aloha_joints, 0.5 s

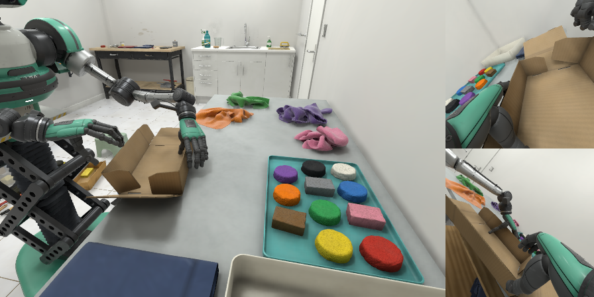R joints -5 33 -5 138 34 -48 -4, 453 -135 926, 49 21 -85, 70 48 52, 72, tips 15 3 124, 21 90 125, 4 90 125, -12 92 121, -29 92 108. L joints 55 10 -35 60 65 -62 -31, 625 -1 839, -4 -26 -96, -61 77 -18, 96, tips 14 27 114, 25 -118 116, 4 -120 117, -12 -121 113, -28 -116 93. Torso joints 242. Base. Camera 879 -609 1228, -18 86 -47, 98 21 0
[0.959, 0.180, -0.605, 1.053, 1.135, -1.079, -0.550, 1.00, 0.014, 0.027, 0.114, 0.025, -0.118, 0.116, 0.004, -0.120, 0.117, -0.012, -0.121, 0.113, -0.028, -0.116, 0.093, -0.083, 0.577, -0.080, 2.416, 0.594, -0.839, -0.075, 0.75, 0.015, 0.003, 0.124, 0.021, 0.090, 0.125, 0.004, 0.090, 0.125, -0.012, 0.092, 0.121, -0.029, 0.092, 0.108, 0.242, 0.000, 0.000, 0.000]

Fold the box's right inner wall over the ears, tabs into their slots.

[0.933, 0.178, -0.587, 1.039, 1.175, -1.049, -0.640, 1.00, 0.002, 0.019, 0.117, 0.023, -0.120, 0.116, 0.004, -0.120, 0.117, -0.012, -0.121, 0.113, -0.028, -0.118, 0.093, 0.052, 0.536, -0.187, 2.282, 0.590, -0.857, -0.077, 0.75, 0.015, 0.003, 0.124, 0.021, 0.091, 0.125, 0.004, 0.090, 0.125, -0.013, 0.091, 0.121, -0.028, 0.093, 0.108, 0.242, 0.000, 0.000, 0.000]
